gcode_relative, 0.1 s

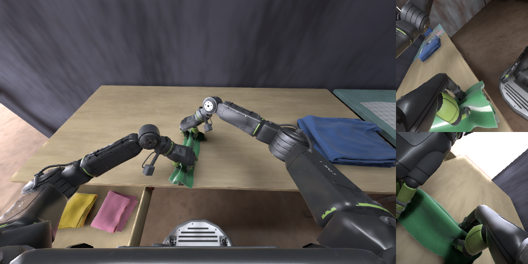R 522 46 834, 0 0 -100, 4 100 0, 10, tips 16 22 124, 21 48 125, 3 46 125, -12 47 121, -28 87 110. L 349 49 837, 0 -1 -100, 5 100 -1, 10, tips 15 -22 124, 21 -47 125, 8 -47 126, -13 -49 123, -28 -88 110. Base. Head 0 49. Camera 102 1 1358, 66 0 -75, 0 -100 0

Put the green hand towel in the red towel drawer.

T1 G91 G1 X1.4 Y-1.4 Z8.3 A-0.3 B0.0 C0.0 S0.0
T2 G91 G1 X1.0 Y-1.5 Z8.1 A0.0 B0.3 C0.2 S0.0
